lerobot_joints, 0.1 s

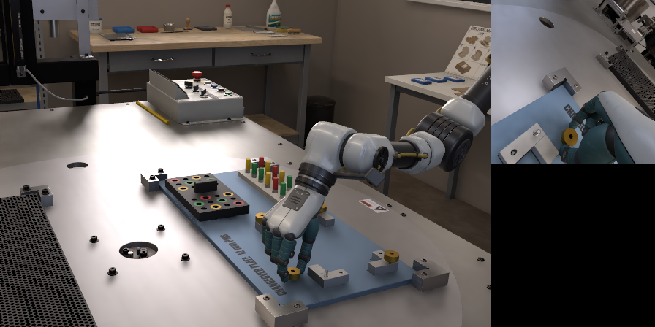R joints 42 20 60 14 -66 2, 633 -430 26, 1 0 -100, 98 -21 0, 13, tips 15 27 125, 15 68 125, 6 43 74, -10 40 66, -21 39 60. Torso joints 406. Base. Camera 1471 -52 533, -82 -47 -33, -51 86 4
{"j1.pos": 42.3, "j2.pos": 20.4, "j3.pos": 60.2, "j4.pos": 14.3, "j5.pos": -65.9, "j6.pos": 2.0, "grip.pos": 14, "thumb_x.pos": 15.4, "thumb_y.pos": 27.3, "thumb_z.pos": 124.5, "index_x.pos": 15.2, "index_y.pos": 68.0, "index_z.pos": 125.2, "middle_x.pos": 5.8, "middle_y.pos": 43.0, "middle_z.pos": 73.6, "ring_x.pos": -9.6, "ring_y.pos": 40.0, "ring_z.pos": 66.0, "little_x.pos": -21.1, "little_y.pos": 39.1, "little_z.pos": 59.5, "t1.pos": 405.7, "forward.pos": 0.0, "left.pos": 0.0, "turn_left.pos": 0.0}

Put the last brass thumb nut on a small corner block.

{"j1.pos": 42.3, "j2.pos": 20.4, "j3.pos": 60.1, "j4.pos": 14.3, "j5.pos": -65.9, "j6.pos": 2.0, "grip.pos": 6, "thumb_x.pos": 15.4, "thumb_y.pos": 32.9, "thumb_z.pos": 124.6, "index_x.pos": 15.3, "index_y.pos": 63.4, "index_z.pos": 125.3, "middle_x.pos": 5.7, "middle_y.pos": 43.2, "middle_z.pos": 73.8, "ring_x.pos": -9.7, "ring_y.pos": 40.6, "ring_z.pos": 65.6, "little_x.pos": -21.1, "little_y.pos": 39.7, "little_z.pos": 59.3, "t1.pos": 405.7, "forward.pos": 0.1, "left.pos": -0.2, "turn_left.pos": 0.0}
